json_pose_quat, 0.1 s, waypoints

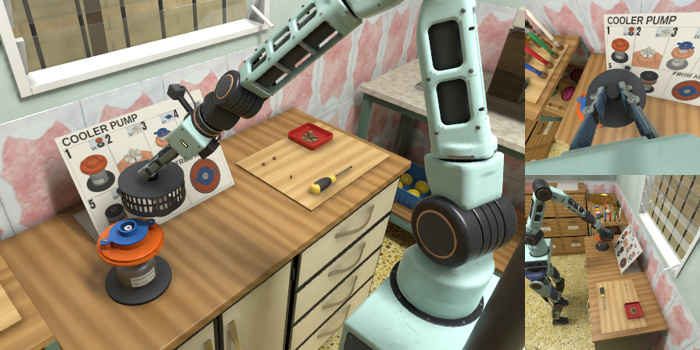R 593 175 1120, 63 31 -71, 44 -90 1, 30. Base. Camera -81 547 1637, 56 -59 -59, -71 -70 3
{"arm": {"position": [0.593, 0.175, 1.120], "rotation": [0.082, -0.900, -0.212, -0.371], "gripper": 0.030}, "base": [0.000, 0.000, 0.000]}

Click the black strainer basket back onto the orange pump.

{"arm": {"position": [0.581, 0.223, 1.121], "rotation": [0.082, -0.901, -0.210, -0.370], "gripper": 0.000}, "base": [0.000, -0.001, 0.000]}
